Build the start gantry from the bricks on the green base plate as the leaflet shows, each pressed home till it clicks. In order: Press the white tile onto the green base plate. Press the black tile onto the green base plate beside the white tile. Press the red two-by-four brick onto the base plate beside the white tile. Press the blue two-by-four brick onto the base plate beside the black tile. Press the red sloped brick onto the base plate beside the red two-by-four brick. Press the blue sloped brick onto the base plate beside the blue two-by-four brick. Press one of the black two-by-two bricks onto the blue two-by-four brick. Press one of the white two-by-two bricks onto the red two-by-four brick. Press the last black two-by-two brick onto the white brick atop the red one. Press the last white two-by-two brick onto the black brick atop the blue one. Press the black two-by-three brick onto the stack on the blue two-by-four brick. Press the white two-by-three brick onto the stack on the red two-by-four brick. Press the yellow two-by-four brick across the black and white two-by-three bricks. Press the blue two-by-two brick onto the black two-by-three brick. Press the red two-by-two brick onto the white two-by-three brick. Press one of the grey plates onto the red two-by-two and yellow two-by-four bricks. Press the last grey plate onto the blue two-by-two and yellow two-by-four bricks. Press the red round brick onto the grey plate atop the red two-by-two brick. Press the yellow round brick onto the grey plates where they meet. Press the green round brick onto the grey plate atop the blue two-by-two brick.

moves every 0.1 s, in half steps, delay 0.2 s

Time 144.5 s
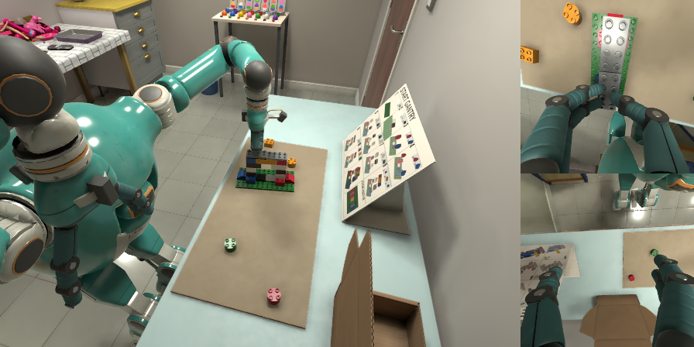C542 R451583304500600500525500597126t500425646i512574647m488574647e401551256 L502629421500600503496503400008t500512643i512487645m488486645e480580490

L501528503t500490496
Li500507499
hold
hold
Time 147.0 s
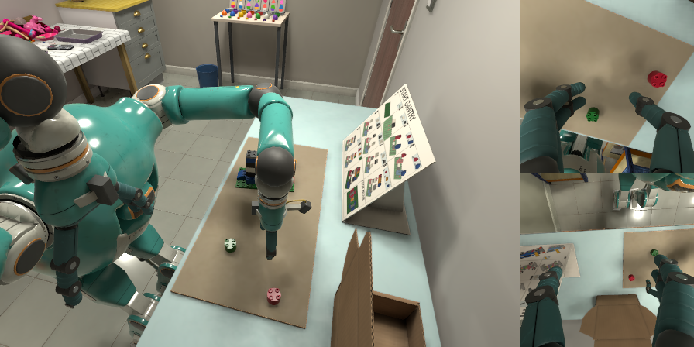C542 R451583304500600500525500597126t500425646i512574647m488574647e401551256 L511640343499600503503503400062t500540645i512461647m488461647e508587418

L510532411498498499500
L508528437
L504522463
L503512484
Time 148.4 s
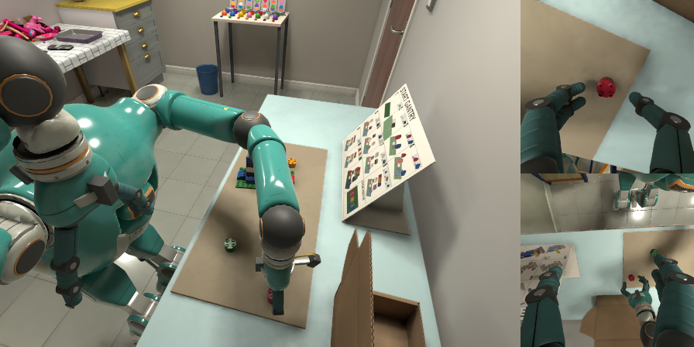C542 R451583304500600500525500597126t500425646i512574647m488574647e401552256 L513649320500600502506502400061t500540645i512461647m488461647e499593391

L499528502t500488500i500513500m500513500
L499516502t500488500i500513500m500513500
L500506500t500496499i500504499m500504499
Lt500490496i500508497m500507497
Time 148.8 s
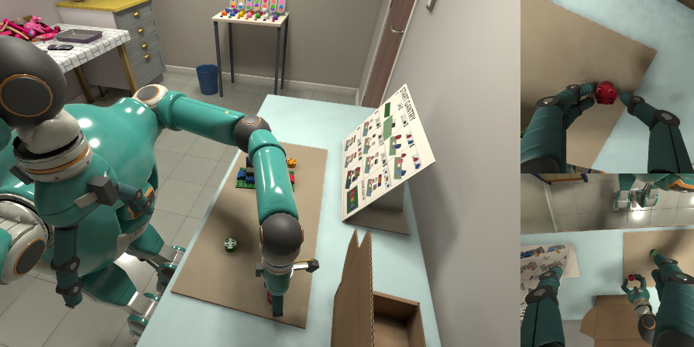C542 R451583304500600500525500597126t500425646i512574647m488574647e401552256 L513655320500600502507503400032t500525646i512476647m488476647e499596391

Lt500482492i500514494m500513494
Lt500484494i500513495m500511496
Lt500484494i500514495m500511496
L500498500
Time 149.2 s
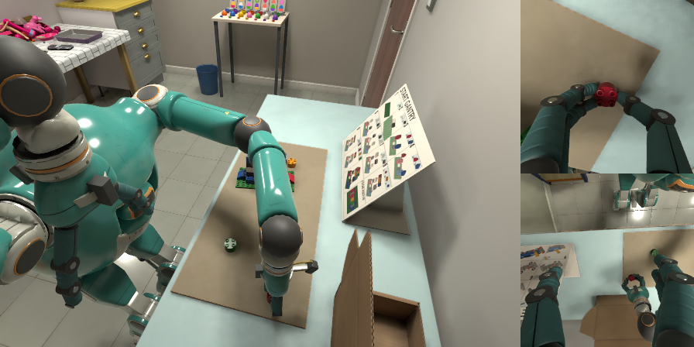C542 R451583304500600500525500597126t500425646i512574647m488574647e401552256 L513656320500600502507502400023t500521645i512480647m488481646e500597391

L501486503
L501472509
L502462534500502500500
L502458564
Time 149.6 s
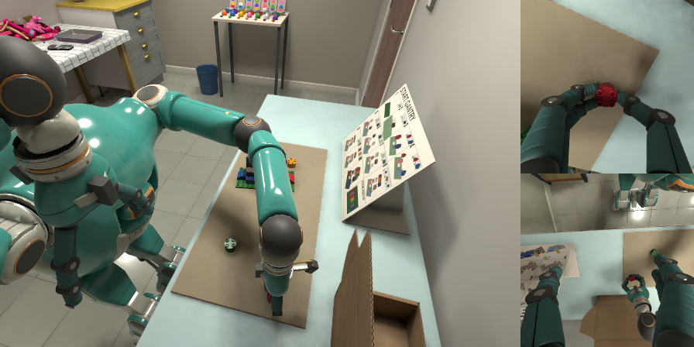C542 R451583304500600500525500597126t500425646i512574647m488574647e401552256 L513655320500600502507502400022t500521645i512480646m488482646e500596392

L506458586502504501500
L506462597502504501500t500483493i500514495
L506464599502504501500t500481492i500516494m500513495
L506466599502506501500t500479491i500518494m500515495
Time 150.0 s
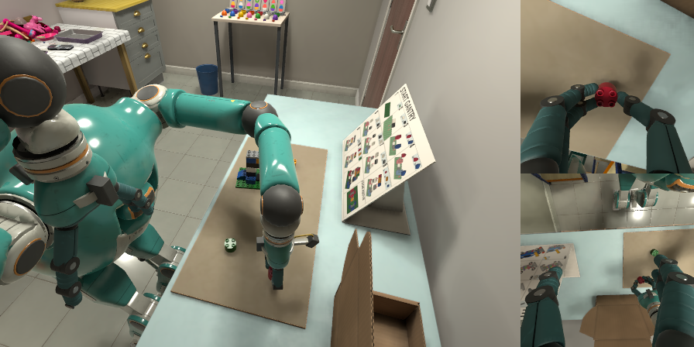C542 R451583304500600500525500597126t500425646i512574647m488574647e401552256 L514646332500600503505503400022t500521645i512480646m488482646e505591404

L506468599t500478490i500519493m500516494e508480597
L505468601501504503500e502478597
L505470601501506503500t500483494i500515495m500511497
L505472601t500485495i500514496m500510497
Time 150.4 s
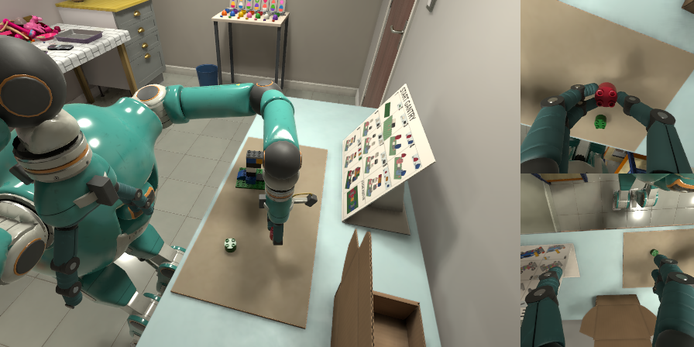C542 R451583304500600500525500597126t500425646i512574647m488574647e401551256 L515639354501600503502503400022t500520645i512480646m488482646e508587426

L506470599502504501500t500483493i500516494m500512496
L505472601502506501500t500484494i500515495m500511496
L505476602502506501500i500514495
L505478602502504501500
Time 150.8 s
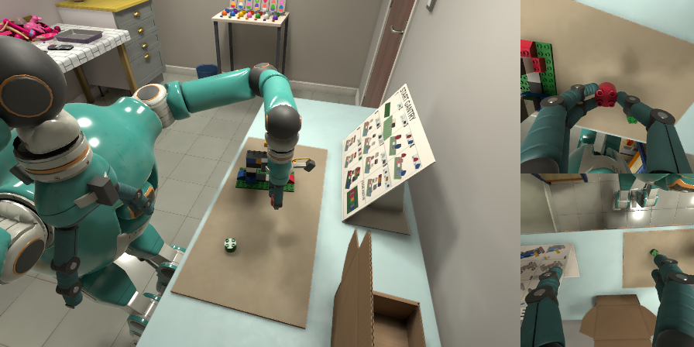C542 R451583304500600500525500597126t500425646i512574647m488574647e401551256 L516632375500600503499503400022t500520645i512480647m488481646e506584446

L506476603500504500500m500510497e459488588
L507480601502504501500e453488586
L506488597502504501500e450486576
L505498588501504503500e453498567
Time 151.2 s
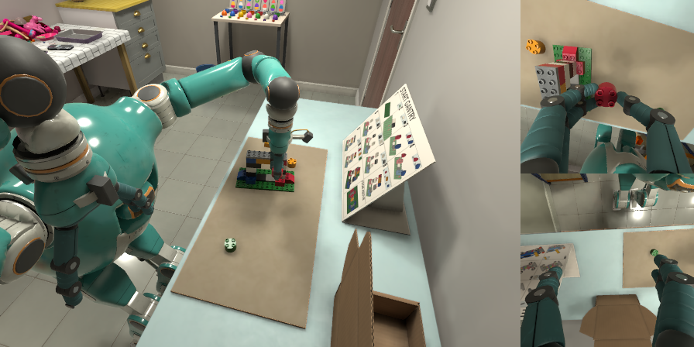C542 R451583304500600500525500597126t500425646i512574647m488574647e401551256 L517627398501600504495504400022t500520645i512480647m488481646e499582466

L504500564500504500500e464500547
L502506540e476500530
L503508518
L503508505
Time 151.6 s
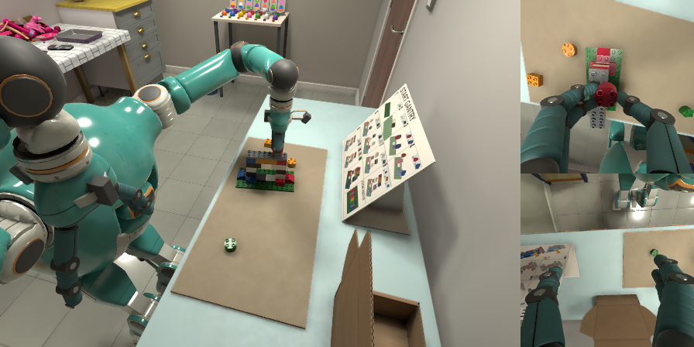C542 R451583304500600500525500597126t500425646i512574647m488574647e401551256 L518625416500600504492504400022t500520645i512480647m488481646e489581481

hold
hold
hold
hold
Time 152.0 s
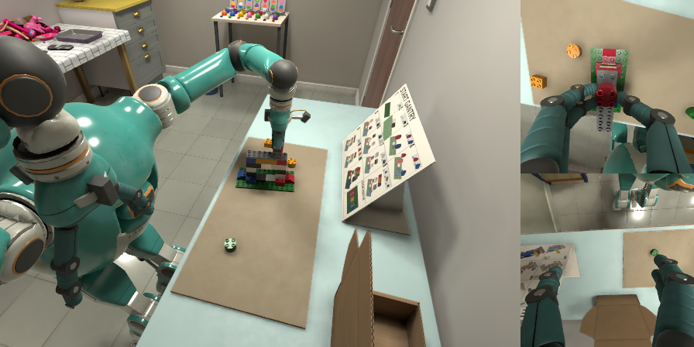C542 R451583304500600500525500597126t500425646i512574647m488574647e401551256 L518627419501600504491504400022t500520645i512480647m488481646e488581483

hold
L499502502
L497504501
L497506501
L500508500
L500512500
L500518500
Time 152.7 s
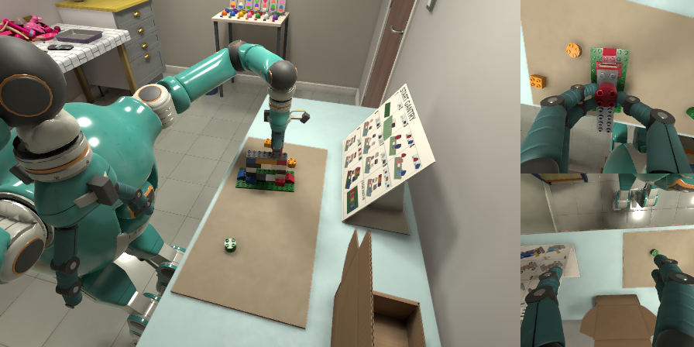C542 R451583304500600500525500597126t500425646i512574647m488574647e401551256 L518627419501600504491504400022t500520645i512480647m488481646e487581483

L499522502t500483493i500516494m500512496
L499524502t500481492i500518493m500514495
L501522503t500479491i500520493m500516494
Lt500479491i500519494m500517494
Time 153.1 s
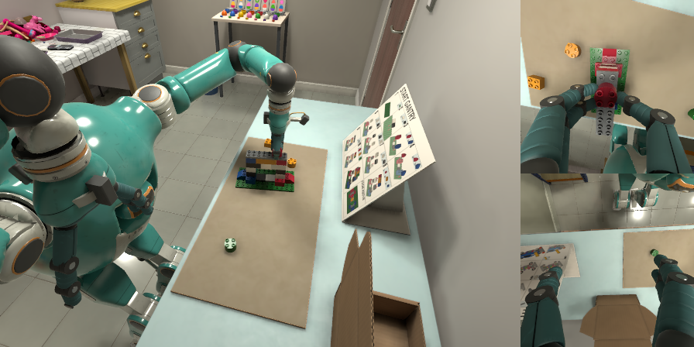C542 R451583304500600500525500597126t500425646i512574647m488574647e401551256 L518629419501600504491504400022t500520644i512479646m488481646e487582484

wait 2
L501510503t500489496i500510497m500509497
L501502503t500501500i500501500m500501500
L501500503t500501500i500499500m500499500
L499498502t500502500i500497500m500497500
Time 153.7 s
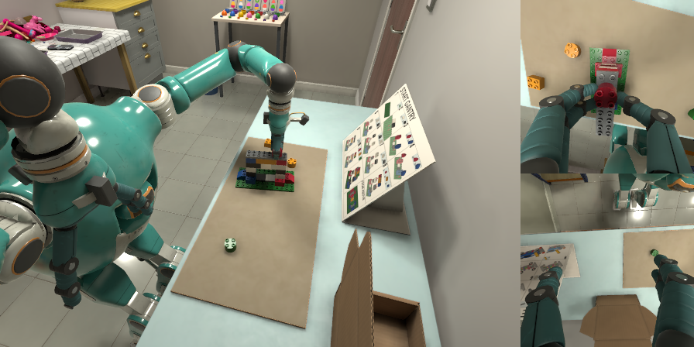C542 R451583304500600500525500597126t500425646i512574647m488574647e401551256 L518629419501600504491504400022t500520644i512479646m488481646e487582484

L500488500t500502500i500496500m500496500
L503476503500502500500t500508500i500492500m500490500
L510464514500510500500t500518500i500484500m500482500
L519460527500520500500t500516501
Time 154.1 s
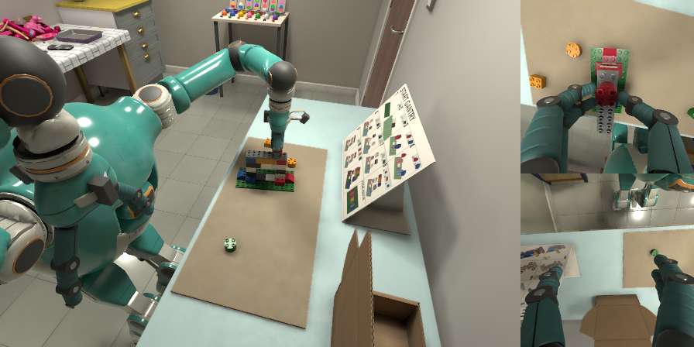C542 R451583304500600500525500597126t500425646i512574647m488574647e401551256 L518627419501600504491504400029t500523644i512476646m488478646e487581483

L528470536498528499500i500490500m500489500
L534486545497532501500
L536500550499534502500
L535512547500536500500
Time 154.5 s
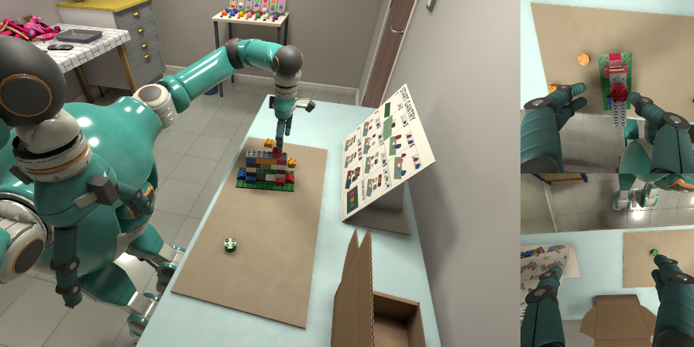C542 R451583304500600500525500597126t500425646i512574647m488574647e401551256 L523620425501600503476503403061t500540645i512462646m488462646e485580485

L532540544500534500500
L529566539500528500500
L524580531500522500500e486514517
L516580522498516499500e487508513
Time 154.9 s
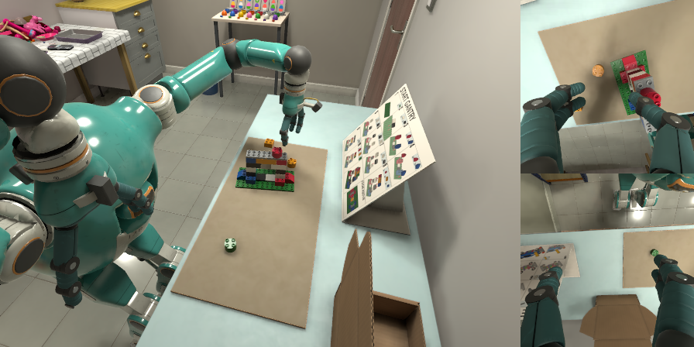C542 R451583304500600500525500597126t500425646i512574647m488574647e401551256 L530626436501600503452503412062t500540645i512461646m488461646e482581489

L509560511498510499500e493508508
L504536506
L500518500
hold
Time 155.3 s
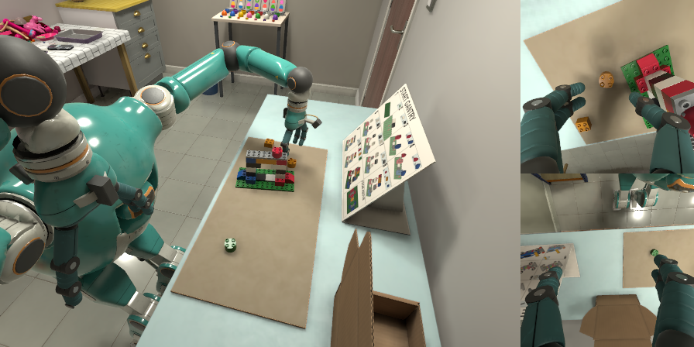C542 R451583304500600500525500597126t500425646i512574647m488574647e401551256 L533640440501600502443502418062t500540645i512461646m488461646e480584491

hold
hold
L500492500
L500486500
L502488501
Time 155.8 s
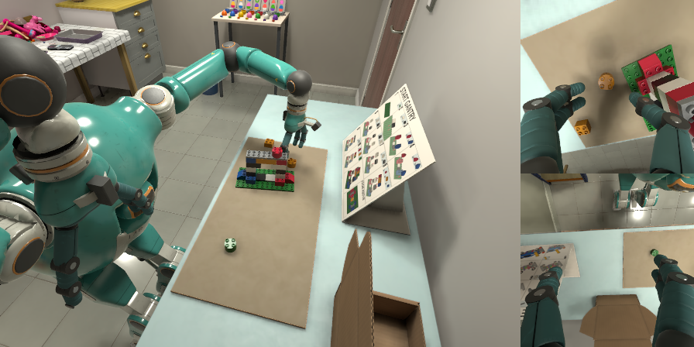C542 R451583304500600500525500597126t500425646i512574647m488574647e401551256 L533642440502600502443502418062t500540645i512461646m488461646e480585491

L504498499
L503508499
L500514500
hold
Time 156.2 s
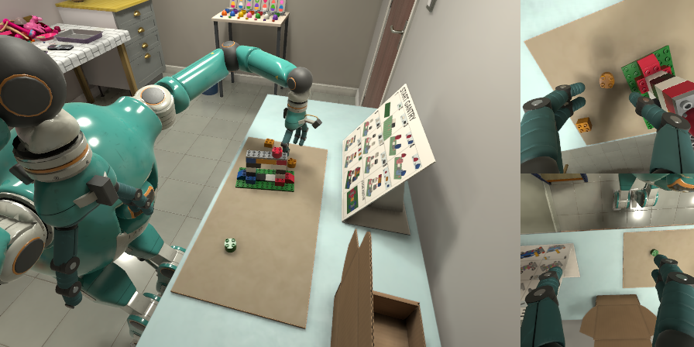C542 R451583304500600500525500597126t500425646i512574647m488574647e401551256 L533640440502600502443502418062t500540645i512461646m488461646e480584491

hold
hold
L500486500
L500476500
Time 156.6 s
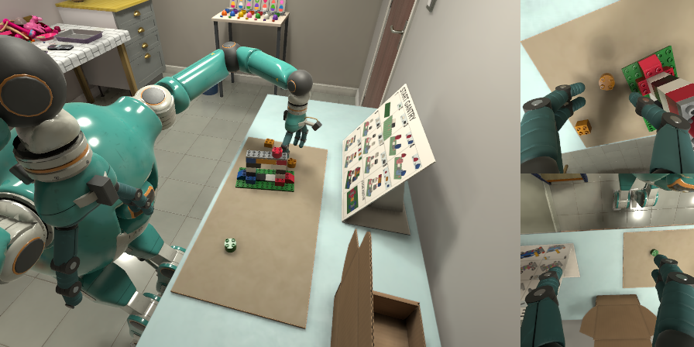C542 R451583304500600500525500597126t500425646i512574647m488574647e401551256 L533642440501600502443502418062t500540645i512461646m488461646e480585491

L500494500
L500518500
L500518500
hold
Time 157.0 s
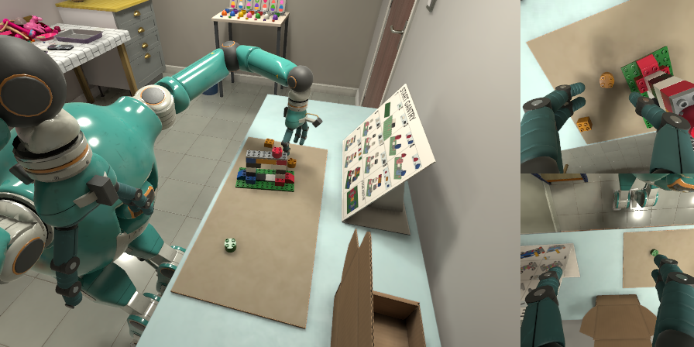C542 R451583304500600500525500597126t500425646i512574647m488574647e401551256 L533639440502600502443502418062t500540645i512461646m488461646e480584491

hold
L500494500
L500488500
hold
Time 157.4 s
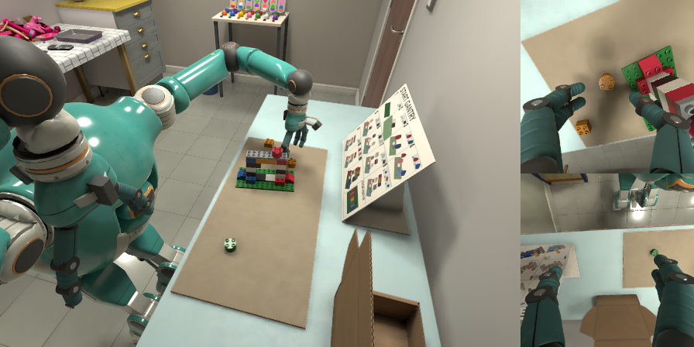C542 R451583304500600500525500597126t500425646i512574647m488574647e401551256 L533641440501600502443502418062t500540645i512461646m488461646e480585491

hold
L500506500
L500512500
L500510500
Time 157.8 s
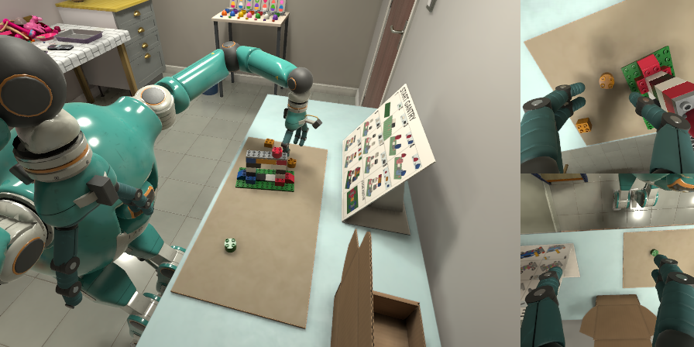C542 R451583304500600500525500597126t500425646i512574647m488574647e401551256 L533640440502600502443502418062t500540645i512461646m488461646e480584491

hold
hold
L500486500
L500476500
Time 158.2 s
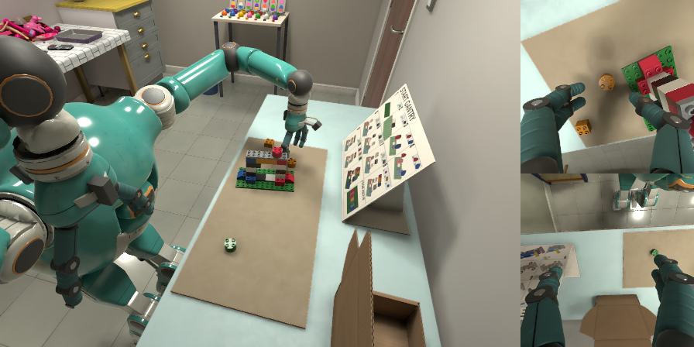C542 R451583304500600500525500597126t500425646i512574647m488574647e401551256 L533642440501600502443502418062t500540645i512461646m488461646e480585491

L500492500
L500516500
L500520500502498501500
hold
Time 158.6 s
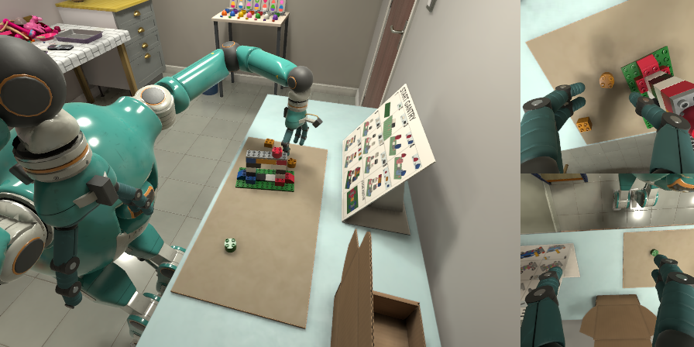C542 R451583304500600500525500597126t500425646i512574647m488574647e401551256 L533640440502600502443502418062t500540645i512461646m488461646e480584491

L500502500500500500500
hold
L500504500t500496500i500504500m500504500
L500522500t500488500i500512500m500512500
L500542500t500488500
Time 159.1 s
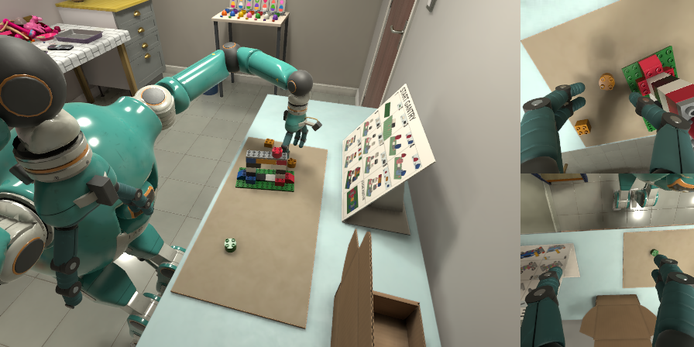C542 R451583304500600500525500597126t500425646i512574647m488574647e401551256 L533642440501600502444503417062t500540645i512461646m488461646e480585491

L500552500t500488500i500512500m500512500
L500550500t500488500i500511500m500512500
L500540500t500488500i500511500m500512500
L500528500t500499500i500501500m500501500
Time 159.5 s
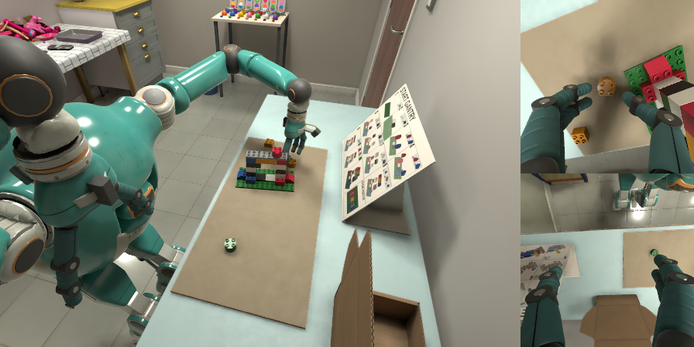C542 R451583304500600500525500597126t500425646i512574647m488574647e401551256 L533649440501600502444503417039t500529646i512472646m488472646e481587491

L498516499t500494498i500505499m500504499
Lt500485493i500511496m500510496
Lt500477490i500518494m500517494
Li500519493
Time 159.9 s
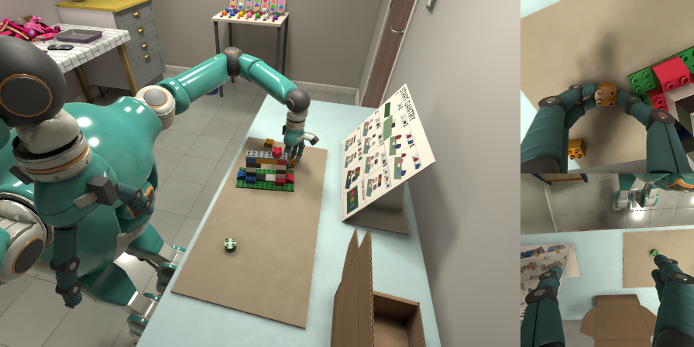C542 R451583304500600500525500597126t500425646i512574647m488574647e401551256 L533656440501600502444503417026t500522646i512478647m488479646e481589491

Lm500516494
hold
L502496501
L502484501
L500468500
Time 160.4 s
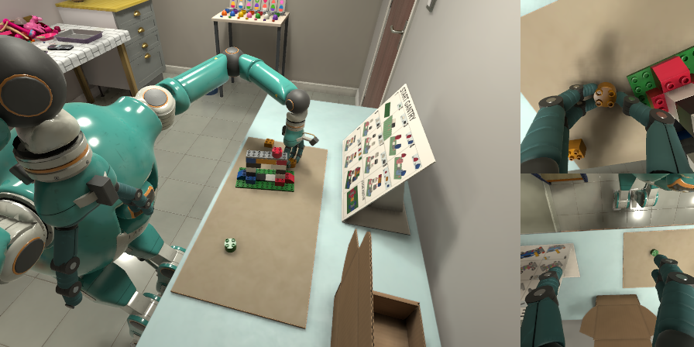C542 R451583304500600500525500597126t500425646i512574647m488574647e401551256 L533656440501600502444503417022t500519644i512479646m488481646e481589491

L498440499
L497416497500498500500
L485402487500490500500e497472495
L470402476502482501500e501468490
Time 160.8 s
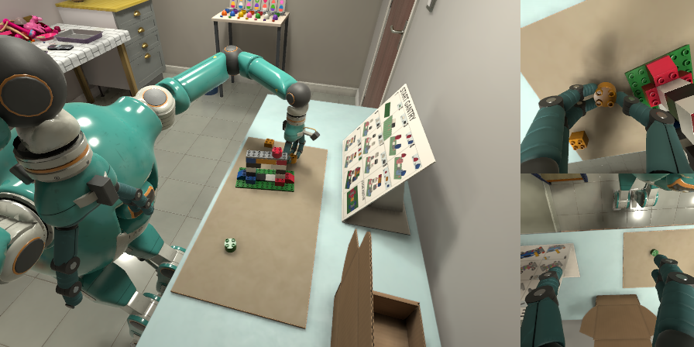C542 R451583304500600500525500597126t500425646i512574647m488574647e401551256 L533649440501600502444503417022t500519644i512479646m488481646e481587491

L461406466502476501500
L454416460502472501500
L447442456502466501500
L444472452502464501500
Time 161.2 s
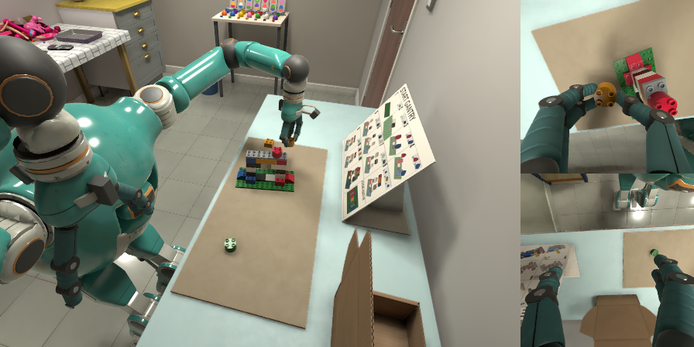C542 R451583304500600500525500597126t500425646i512574647m488574647e401551256 L528628435502600503454503411022t500519644i512479646m488481646e480581490

L444494452502464501500
L449506456500466500500
L461510466500474500500
L475508479500484500500
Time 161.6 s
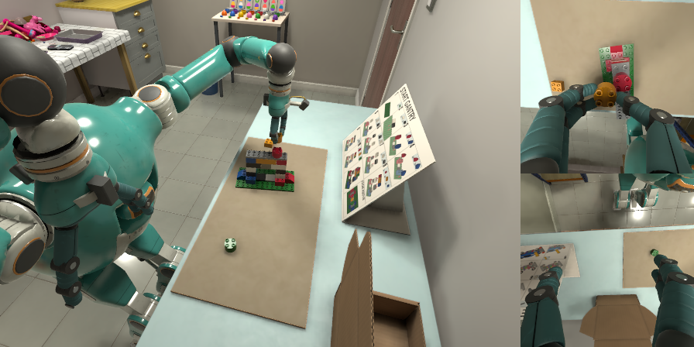C542 R451583304500600500525500597126t500425646i512574647m488574647e401551256 L516620425501600504478504403022t500519644i512479646m488481646e483579487

L490506491
L499506497499498502500
L500506500
hold
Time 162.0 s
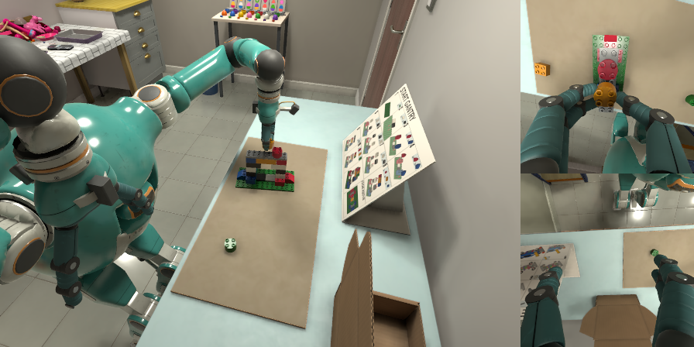C542 R451583304500600500525500597126t500425646i512574647m488574647e401551256 L510621420501600504491505401022t500519644i512479646m488481646e485579485

hold
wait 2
L497506501
L496512501501500498500
L496518499
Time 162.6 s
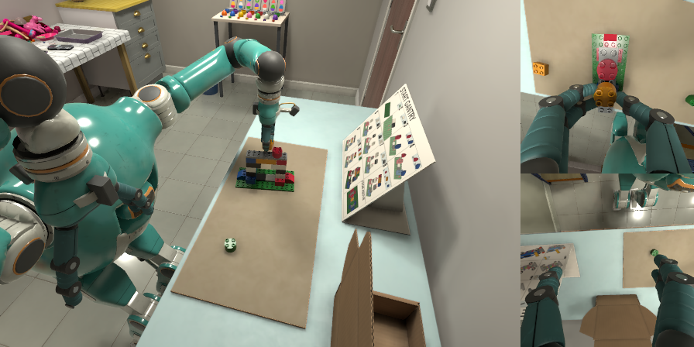C542 R451583304500600500525500597126t500425646i512574647m488574647e401551256 L510622420500600504491504400022t500519644i512479646m488481646e485579485

L500518500
L502516501
L503514499i500520493
L503512499
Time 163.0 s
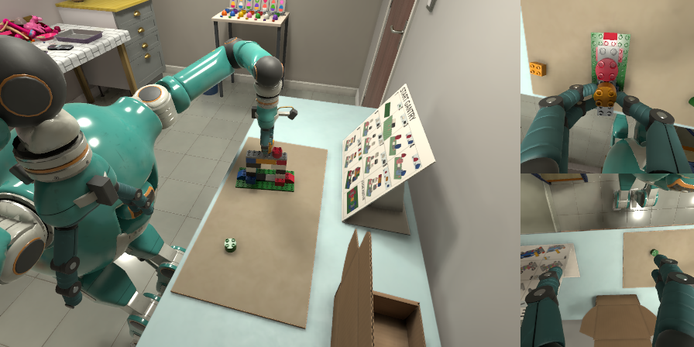C542 R451583304500600500525500597126t500425646i512574647m488574647e401551256 L510625420501600505491505400022t500519644i512479646m488481646e484580486

L500510500
L499512502
L499518502
L499522502
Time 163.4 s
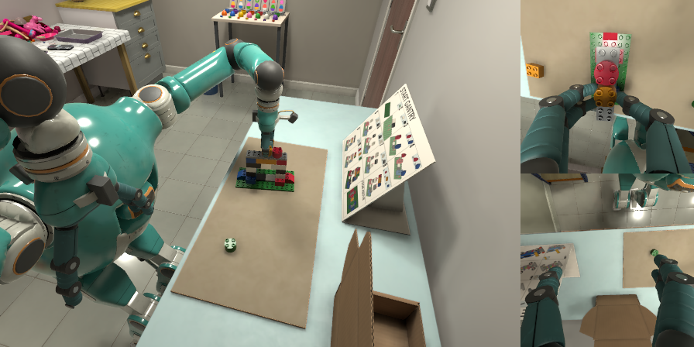C542 R451583304500600500525500597126t500425646i512574647m488574647e401551256 L510628420501600505491505400022t500519644i512479646m488481646e485581486

L499522502
L499522502t500479491i500518494
hold
hold
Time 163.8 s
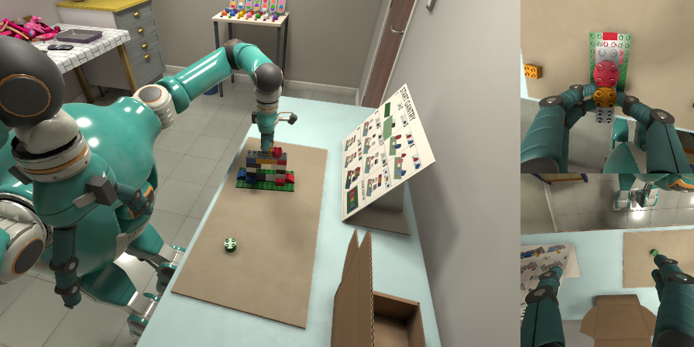C542 R451583304500600500525500597126t500425646i512574647m488574647e401551256 L510629419502600504491504400021t500519644i512479646m488481645e484581486

L499510502t500489497i500509498m500508498
L499502502t500501500i500501500m500501500
L499500502t500502500i500499500m500499500
L499498502t500502500i500498500m500498500
L499488502t500503500i500497500m500496500
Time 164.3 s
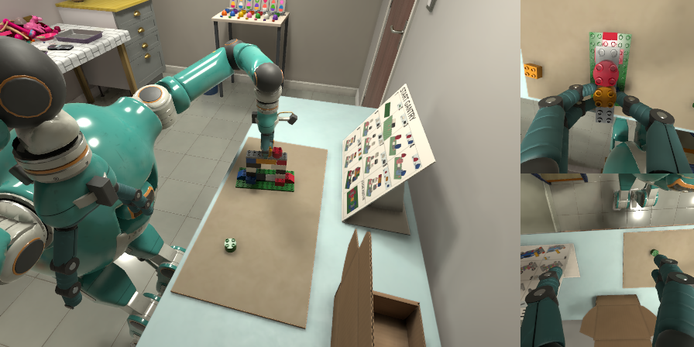C542 R451583304500600500525500597126t500425646i512574647m488574647e401551256 L510629419501600504491505400023t500519644i512478646m488480646e484581486

L499474496t500508500i500492500m500491500e502488494
L490464472500498500500t500520500i500484500m500483500e516482478
L480462445500496500500t500517501i500487500m500485501
L471474421500494500500t500511501i500491500
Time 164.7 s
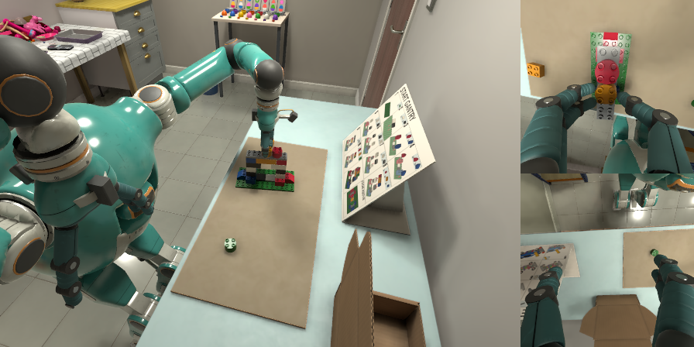C542 R451583304500600500525500597126t500425646i512574647m488574647e401551256 L510626419501600505491505400032t500524645i512474646m488476646e485580486

L466492409500492500500
L465516407500494500500m500498500
L464532409497494501500
L466542409497494501500e540510421
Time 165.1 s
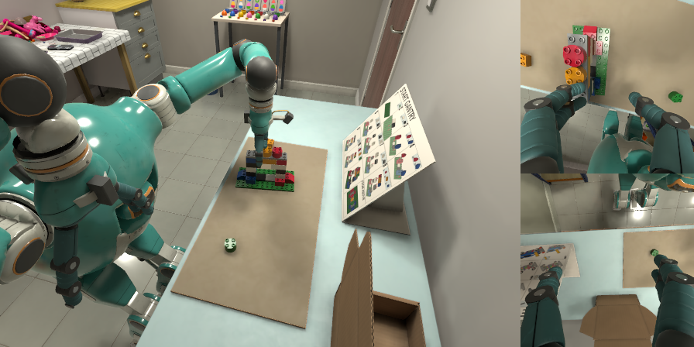C542 R451583304500600500525500597126t500425646i512574647m488574647e401551256 L504621404501600504496504400061t500540646i512461646m488462647e494578473

L468546412498494499500e534506414
L468548412500494500500e533516412
L468550412498492499500e528524406
L467552414497492501500e521522410
